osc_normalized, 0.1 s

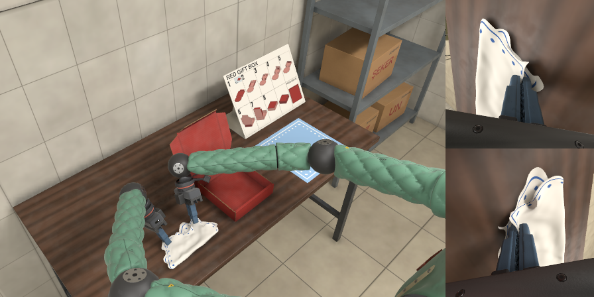R 855 87 24, -51 20 -84, -85 3 53, 2. L 855 215 23, -52 -15 -84, 85 -3 -52, 2. Base. Camera 128 654 1214, 53 -52 -68, -70 -71 0

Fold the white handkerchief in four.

[0.003, -0.003, -0.006, 0.000, 0.005, 0.000, 0.91, 0.000, 0.000, 0.000, 0.000, 0.000, 0.000, 0.92, 0.000, 0.000, 0.000]
